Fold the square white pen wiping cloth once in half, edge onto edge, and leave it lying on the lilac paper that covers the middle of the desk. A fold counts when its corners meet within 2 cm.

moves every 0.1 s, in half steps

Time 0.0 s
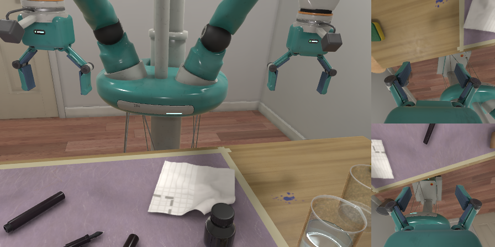C526 R444544371500600500400500506096e430489442 L564545391500600500400500506096e560471461

R501498502500500500495 L500498500500500500495
R510502502497498500500 L495502497497504500500
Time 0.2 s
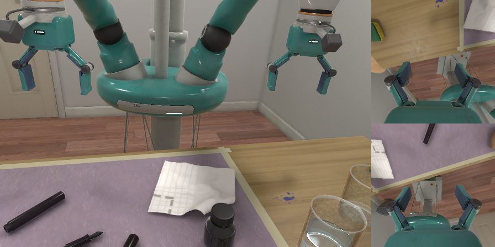C526 R444544371500600500400500506096e430489442 L564545390500600500400500506096e560471461

R523510502493492501485 L486510491493508501485
R541520501487486501500 L474520483489516502500
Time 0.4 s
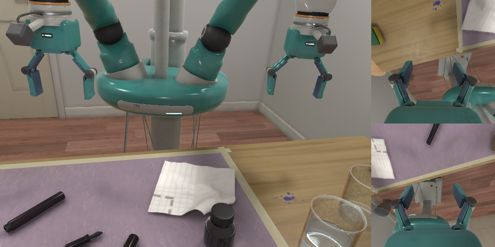C526 R447546371500600497400500502082e431488443 L562547389500600497400500510084e560471461

R559532501483482499487 L462530472484524503485
R564536503483482499500 L458534470481526503500
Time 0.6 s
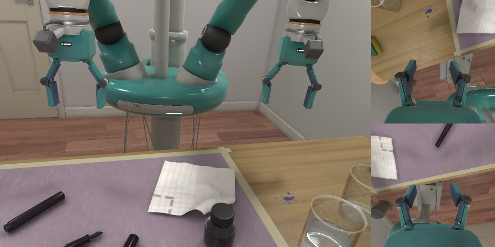C526 R454550371501600490400500495074e432485445 L557550385498600491402500520074e559471460

R559532504483482499487 L462532475481522503487
R562532510482482497500 L463534479483524504500
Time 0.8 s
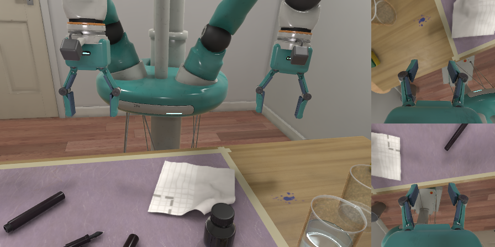C526 R461554371502599484401500488064e434483446 L553554383496599485404500528064e558471460

R568538515480480496484 L458538479481528506484
R574544515479478494500 L455544478481528509500
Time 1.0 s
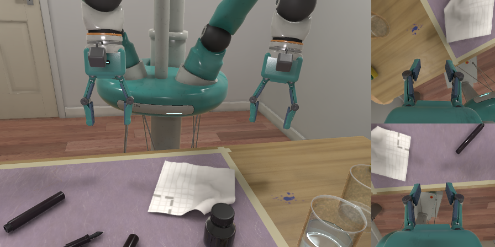C526 R468559373505597477402500480053e435481448 L548559380491597479408500538054e558472458

R576546514479476494485 L455544478479528510485
R571544515479478494500 L458544479481528509500
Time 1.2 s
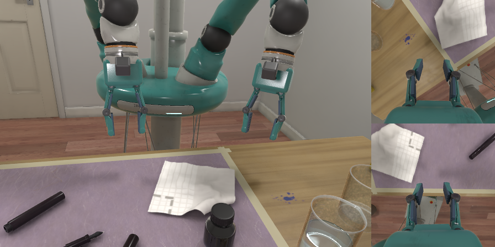C526 R476564374509595470404500472043e437480449 L543564378485595473412500548044e558473457

R568542515482480494488 L460542479482528510488
R563540514483480493500 L463540482484526512500
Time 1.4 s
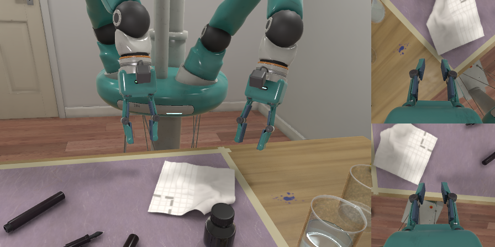C526 R484569376513593465406500465036e440480449 L539569376479593469418500557036e558475454

R559540513483480493493 L466540482485524510493
R549534511486484493500 L471534485489520509500
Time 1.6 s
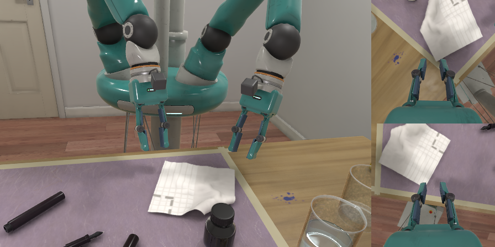C526 R490574377518590461409499458031e442481448 L535574374473590467423500564031e559478452

R536522508490488495500 L478524490492514507500
R524512506495494497500 L488512495494510505500
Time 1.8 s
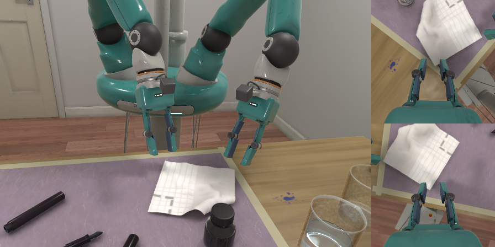C526 R493576377521589459411500455031e444482448 L533576373469589466426500567031e559480449

R510504502497498497500 L493504498
R501500502
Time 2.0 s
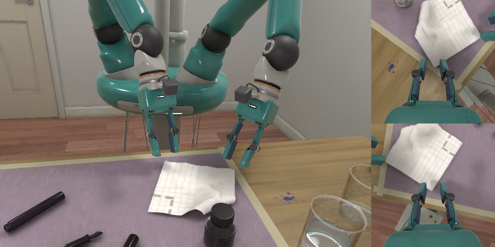C526 R494577378521588458411500455031e445483447 L533577372468588466427500568031e559481449

hold
hold
hold
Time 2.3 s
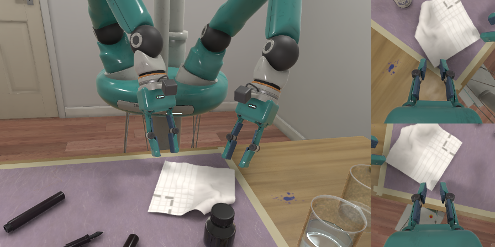C526 R494577378522588458411500455031e445483447 L533577372468588466427500568031e559481449

hold
L501496502
R498494501 L500494503
L500494503
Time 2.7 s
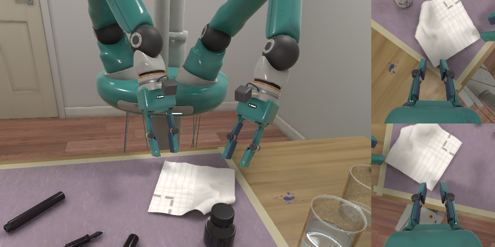C526 R494577378522588458411500455031e445483447 L533576372468588466427500568031e559481449

hold
hold
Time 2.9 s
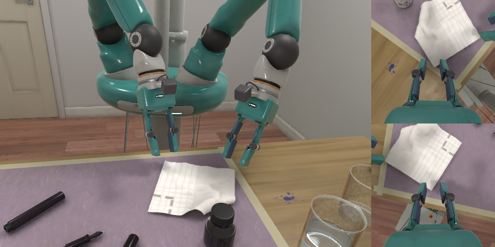C526 R494576378522588458411500455031e444483447 L533576372468588466427500568031e559481449

R502498499 L500498500
R505506496 L495506497
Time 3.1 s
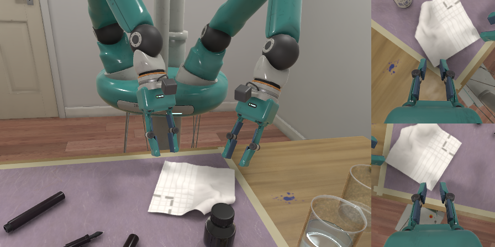C526 R494576377522588458411500455031e445483447 L533576372468588466427500568031e559481449

R506516492 L491516492
R505524490 L491524492
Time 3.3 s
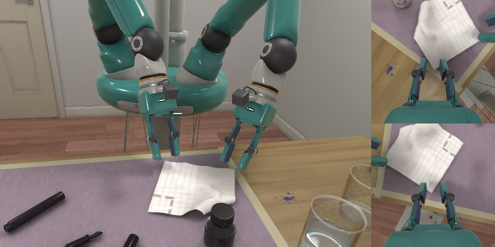C526 R495579376522588458411500455031e445484446 L532579371468588466427500568031e559482448

R502526493 L493526495
R502520499 L497520500
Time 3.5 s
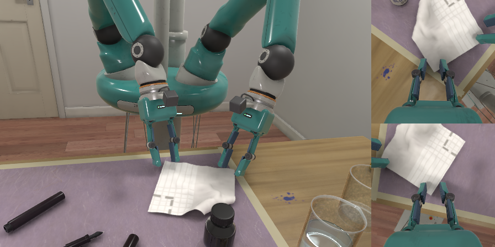C526 R495582376521588458411500455031e446486445 L531582371468588466427500568031e558484446

R501514502500498500492 L498514501500500500493
R503504503 L498506504
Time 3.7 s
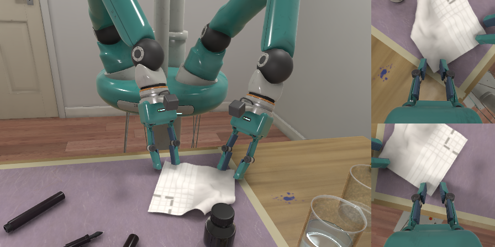C526 R495583376522588458411500454031e446488444 L531584371468588466427500568030e558485445

R507500505500500500485 L495500507500500500485
R510500505 L494498508
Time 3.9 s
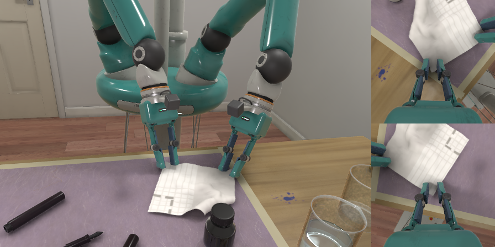C526 R496583376522588458411501454016e447488444 L530583372468588466427499568016e558485445

R507500505498500501489 L494498505499500498491
R507500505 L494498505
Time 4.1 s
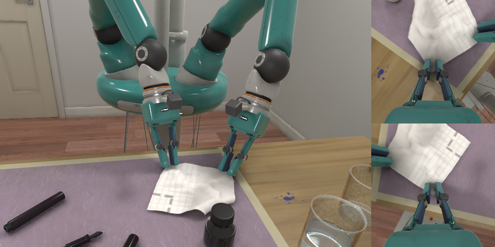C526 R497583376522588458411500454008e447488444 L529584372468588466427500568008e558484445

R505500506500500500495 L494498508500500500495
R507500505 L495498507
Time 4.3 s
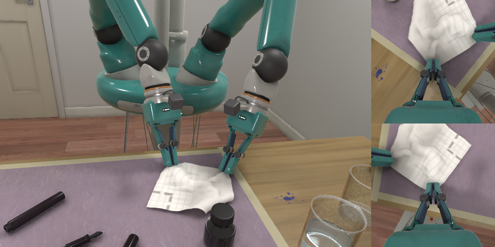C526 R497584377522588458411500454003e448488444 L529584373468588466427500568002e558484446

R507498505 L495498504500500500495
R503498503501500502495 L497498503
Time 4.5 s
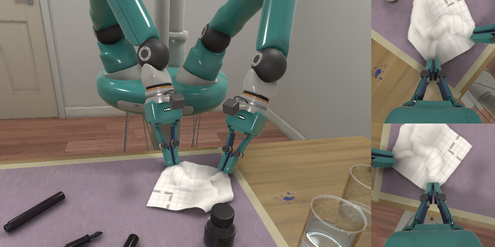C526 R498584377522588458411500454002e448487445 L529584373468588466427500568002e558484446

R501498502
L498496501
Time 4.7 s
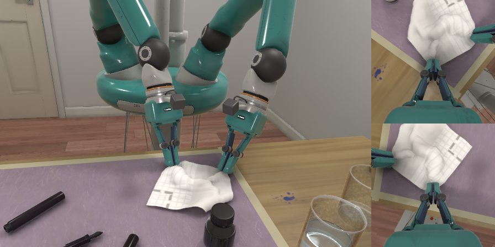C526 R498584377521588459411500454001e449488445 L529584373468588466427500568002e558484446

hold
hold
hold
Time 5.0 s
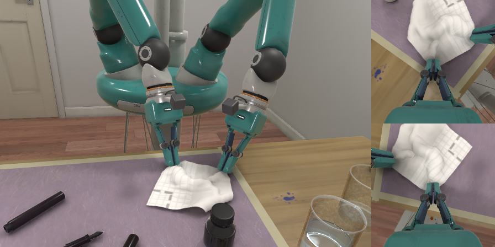C526 R498584377521588459411500454001e449488445 L528584373468588466427500568002e557484446

R498480501 L498480504
R495458504500498500500 L497458508500498500500
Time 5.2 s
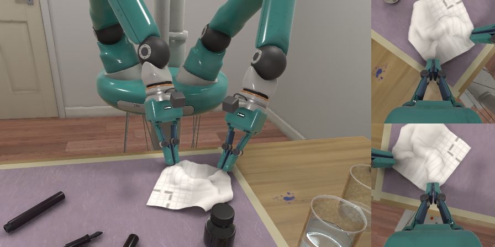C526 R498581377522588459411500454001e448487445 L528581374468588466427500568002e557483446

R489432509500494500500 L492432515500494500500
R483416514500490500500 L486416523500490500500
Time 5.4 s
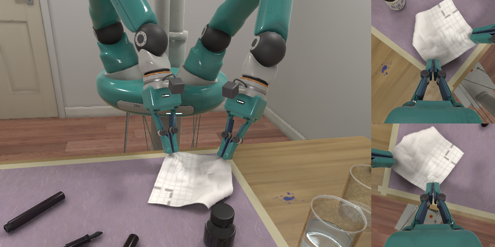C526 R496574378523588459412500452001e446483448 L527573375469588465425500566002e557479450

R479408518500486500500 L481410533500486500500
R473410524500484500500 L476410539500484500500
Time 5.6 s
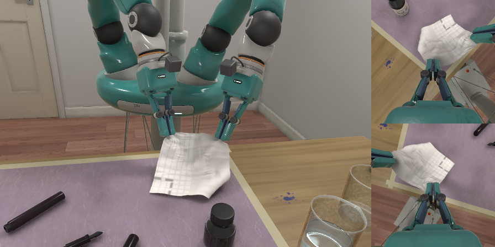C526 R494564380525588460415500447001e443477452 L525564379471588463421500561002e556472456

R465418527500480500500 L470416547500480500500
R460426530500476500500 L465426557500478500500
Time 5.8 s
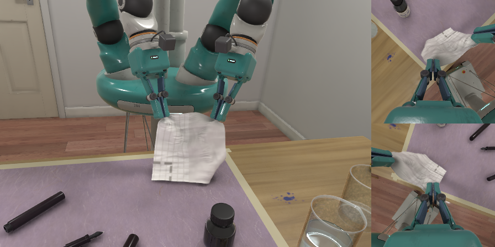C526 R490555383528588462420500440001e438472457 L522555384475588461417501555002e554467464

R460440530500476500500 L463440558501476502500
R464452529500476500500 L463454556501476502500
